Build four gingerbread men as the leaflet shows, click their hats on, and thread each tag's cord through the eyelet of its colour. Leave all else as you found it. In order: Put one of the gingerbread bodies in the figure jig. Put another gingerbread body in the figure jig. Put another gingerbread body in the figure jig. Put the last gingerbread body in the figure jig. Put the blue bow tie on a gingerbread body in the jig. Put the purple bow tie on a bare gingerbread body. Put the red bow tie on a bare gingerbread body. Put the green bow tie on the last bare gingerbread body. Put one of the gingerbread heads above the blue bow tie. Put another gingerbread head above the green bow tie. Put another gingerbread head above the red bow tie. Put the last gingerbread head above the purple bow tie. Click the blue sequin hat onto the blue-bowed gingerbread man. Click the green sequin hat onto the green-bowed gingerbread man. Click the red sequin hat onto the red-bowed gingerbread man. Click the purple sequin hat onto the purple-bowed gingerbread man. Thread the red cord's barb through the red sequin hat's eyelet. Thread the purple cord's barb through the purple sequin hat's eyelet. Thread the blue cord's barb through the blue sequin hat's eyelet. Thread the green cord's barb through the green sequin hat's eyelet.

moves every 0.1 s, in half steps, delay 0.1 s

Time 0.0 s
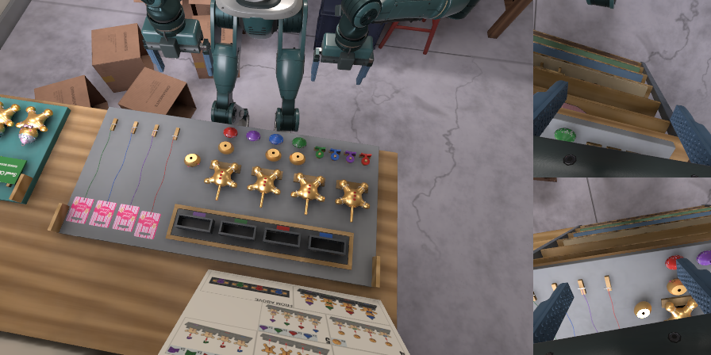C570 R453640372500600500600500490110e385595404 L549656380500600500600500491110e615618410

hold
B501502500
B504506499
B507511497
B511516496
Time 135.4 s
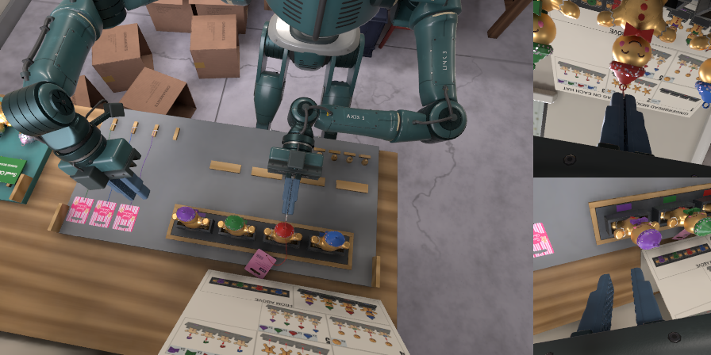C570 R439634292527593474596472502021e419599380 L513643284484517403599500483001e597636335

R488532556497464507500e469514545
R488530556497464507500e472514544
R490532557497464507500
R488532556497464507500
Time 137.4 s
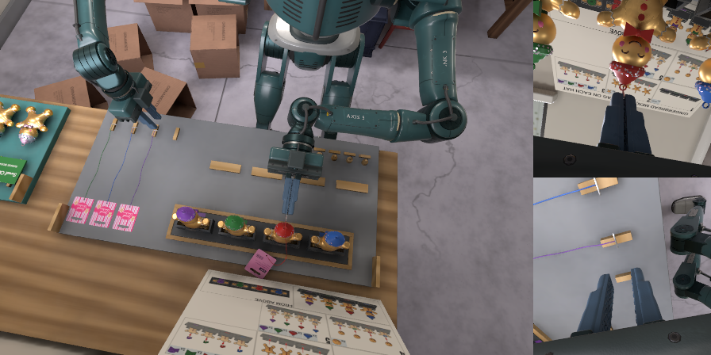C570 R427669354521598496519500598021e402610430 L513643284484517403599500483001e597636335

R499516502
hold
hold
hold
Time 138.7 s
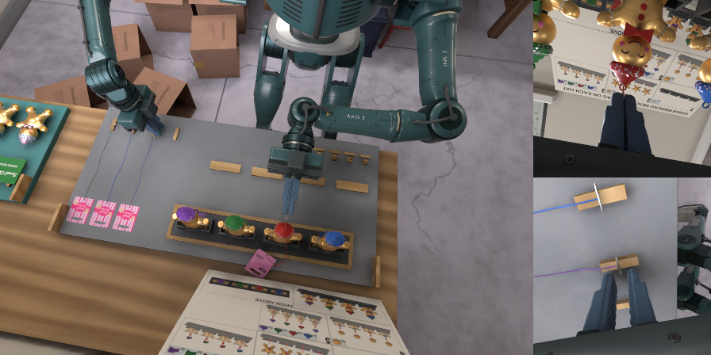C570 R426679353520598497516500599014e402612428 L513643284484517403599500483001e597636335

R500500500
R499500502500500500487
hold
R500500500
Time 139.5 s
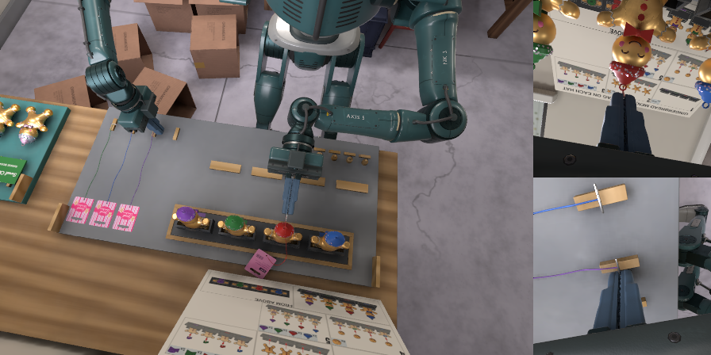C570 R426680353520598497516500599001e402612428 L513643284484517403599500484001e597636335

R500466500
R500470500
R500482500
hold
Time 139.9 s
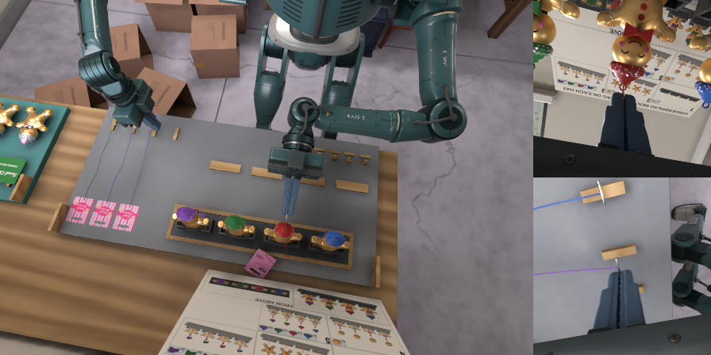C570 R426672353520598496516500599001e402611429 L513643284484517403599500484001e597636335

hold
hold
R499498497 L501500503
R498486486499508497500 L502500514
R497470472497518497500 L504498526e503498499
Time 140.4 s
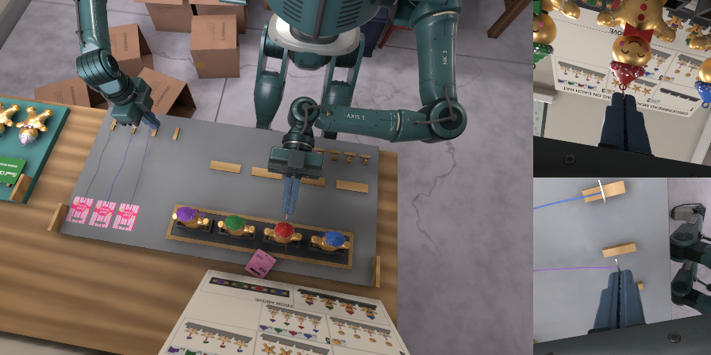C570 R426672352521598496516500599001e402611428 L513643284484517403599500483001e597636335

R494456460493526495500 L505498533e503498499
R490448452492530492500 L504500530503500499500
R490442448492534492500e500486480 L503510523507500499500e497502501
R491440446492536492500 L501520513512500497500e499506502
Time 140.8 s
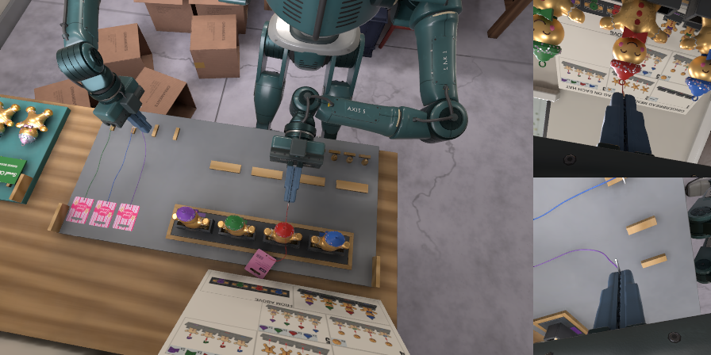C570 R424660342524596486540504592001e402609424 L514643291484520403599500483001e597637335

R489438445491536492500 L501532503519500497500e498508504
R488440447492534492500 L501542494525498498500
R487440444492536492500 L498540484526500496500
R490440443491536492500 L495536481524500495500
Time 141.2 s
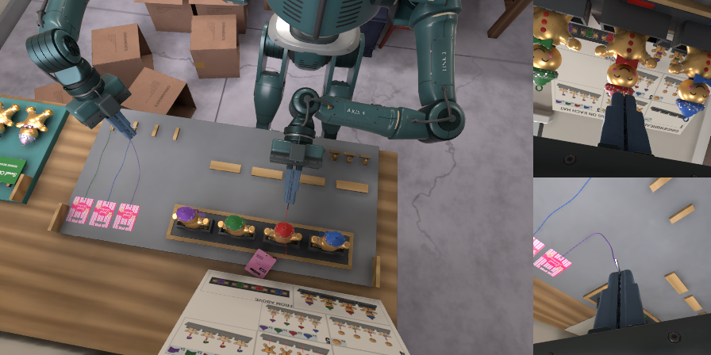C570 R421648331524594475560506579001e402607420 L514650291485534407599500484001e597638336

R493442442491536492500 L496530479521500496500
R496444439492536492500 L496522483516500498514
R502448435492534492500 L500510491
R506450433490534493500
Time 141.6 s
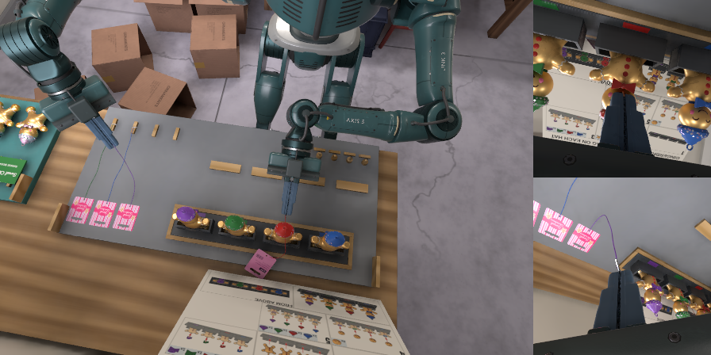C570 R420634316521590462582505557001e404604410 L513656287486547413599500484009e596639336

R508454432490536493500 L500500500
R512458429492536492500
R516458424492536492500
R516460424491536492500e527474444 L501498503
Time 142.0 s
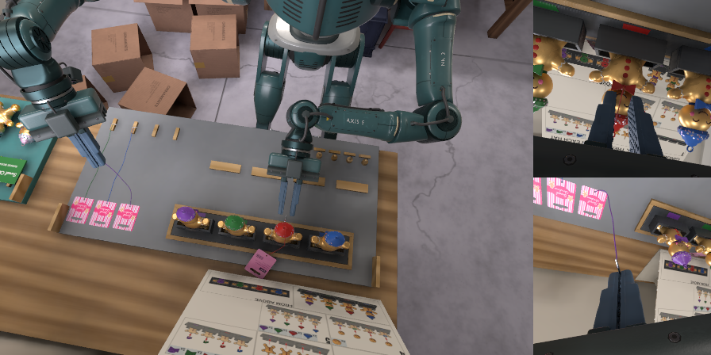C570 R422624300513586451595503532001e408600398 L513656287486547413599500484015e596639336

R516460424491536492500e530474446 L501486518496502500500
R516458424492536494500e537474446 L494472533490502502513
R518460425492534494500e541474442 L467466536486504502500e474490495
R522462425491534492500e547476442 L434466532483508504500e447488496
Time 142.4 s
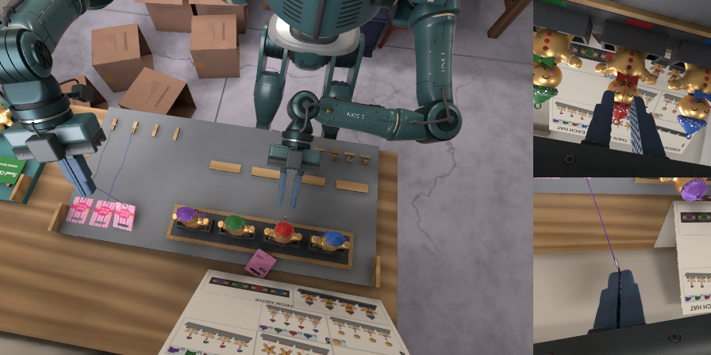C570 R426615283504583444600499505001e416594385 L511651293483541410598500482027e594638335

R545468428492530488500e552478442 L412472522485510504500e430492500
R569478437493522486500e553484445 L404478515486512502500e424494504
R591496453496510485500e543496458 L401480511486512502500e425492506
R598518471500502485500e532506468 L399480512487512505500e421490511
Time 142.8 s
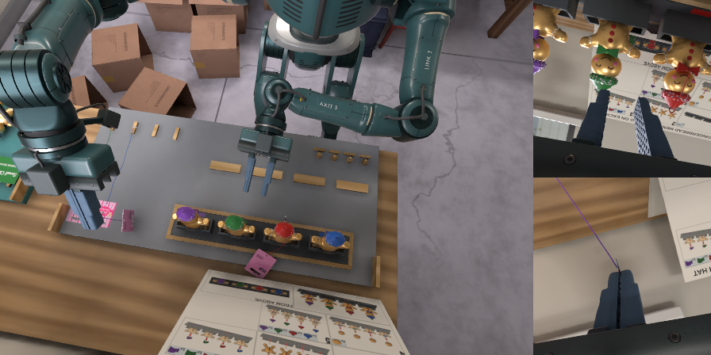C570 R437610270501580440599490489001e425591375 L493646296476531408597500475028e582637336

R581552490509504484500e521516477 L398480514487512505500e426488515
R555582504520510485500e514524482 L401482511486514502500e428488519
R526600516525516487500 L409486499488512503500e434488521
R505600524528518491500 L423490486492510503500e445488520
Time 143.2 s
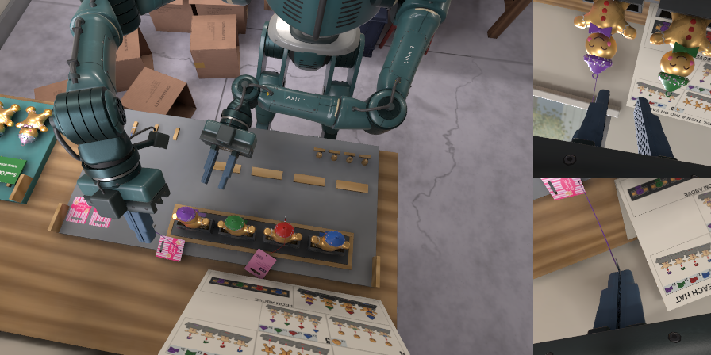C570 R453623269508585447596480481001e431594369 L471642299467521408594500467028e565634339

R496592524527516492500 L450496476495506502500e463490514
R497578523525514493500 L474500469
R505558524520508494500 L491502476
R507536523515502496500
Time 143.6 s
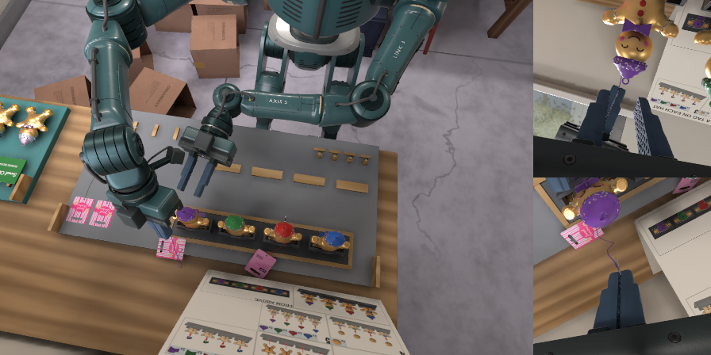C570 R453642274508593464592479466001e432600367 L461641293464517408593500464028e556632343

R504516515508500497500
hold
hold
hold
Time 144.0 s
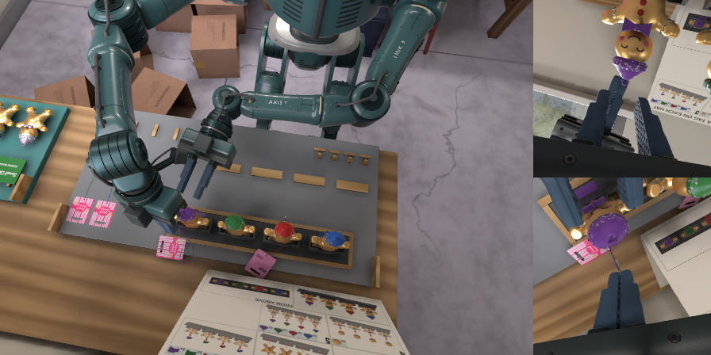C570 R453646276509594469591479465001e431602367 L461641293464517408593500464028e556632343

R500500500
hold
hold
hold
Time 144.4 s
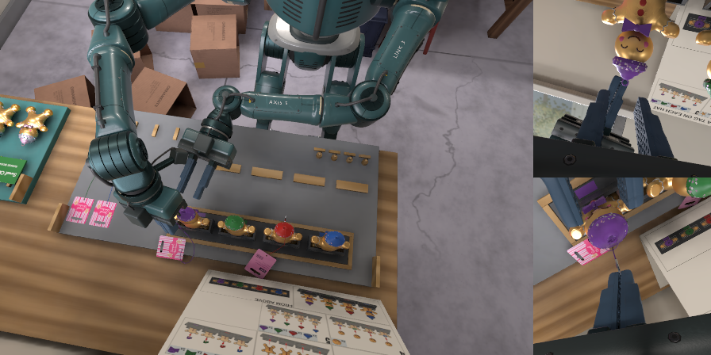C570 R453646276509594469591479465001e431602367 L461641293464517408593500463028e556632343

hold
hold
hold
hold
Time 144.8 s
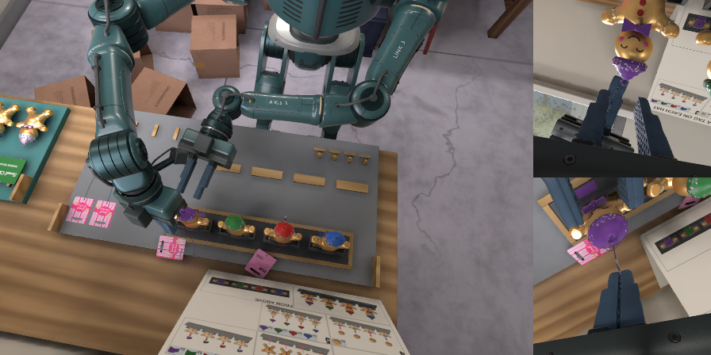C570 R453646276509594469591479465001e431602367 L461641293464517408593500464028e556632343

R504502506 L497504492500500500487
R506504511503502499500 L494508484
R508504512 L495508482
R506502511503500499500 L495506482
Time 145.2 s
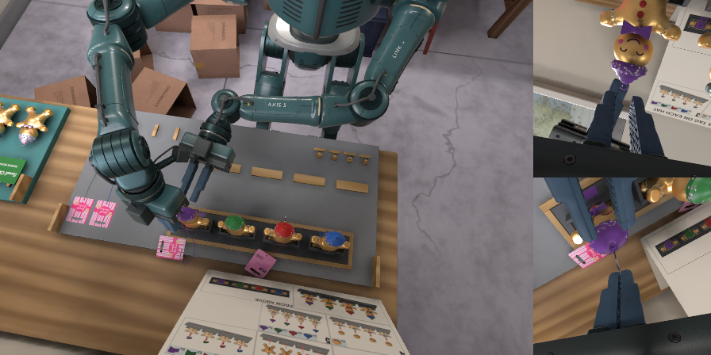C570 R454646278510595469591479464001e431602367 L460643291464517408593500464015e555632343

R504502511 L496504485
R505500509 L496502489
R505500509 L496502489
R505500509 L496500489
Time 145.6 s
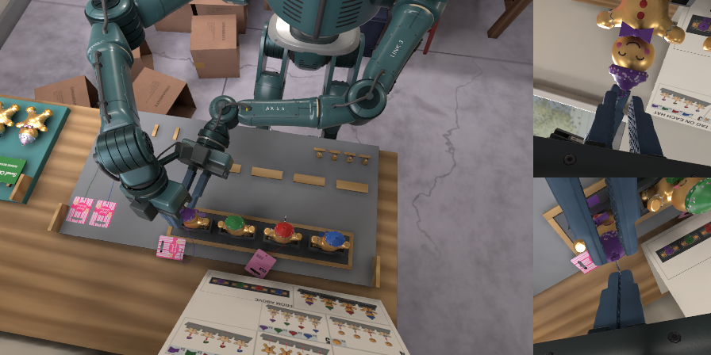C570 R455647280510595470591479464001e429603368 L459643288464517408593500464015e554632344

R502500510
R502500510
R502500510
R505500509
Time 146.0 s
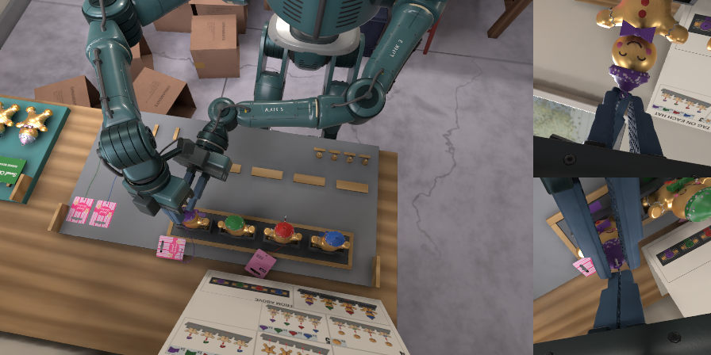C570 R456647282510595470591479464001e428603370 L459643287464517408593500463015e553632344

R504500506
R501500503
hold
hold
L500500500500500500485
